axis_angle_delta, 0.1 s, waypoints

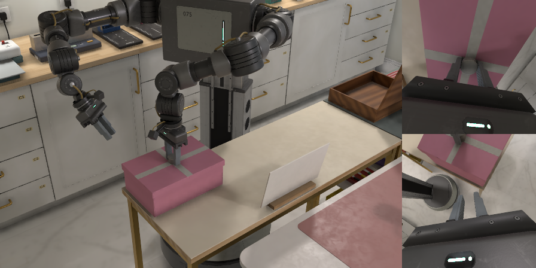R 556 -168 181, -10 57 -82, 99 17 0, 23. L 525 51 119, 0 0 -100, -50 -87 0, 35. Base. Camera 1705 664 1053, -78 -34 -54, -39 92 -1

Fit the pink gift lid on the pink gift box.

right position: 0.1 0.0 0.0; rotation: 0.22 -0.55 0.80 0.2
left position: 0.0 0.1 -0.4; rotation: -0.53 0.78 0.33 0.3; gripper: 2.8
base: 0.0 0.0 -0.1
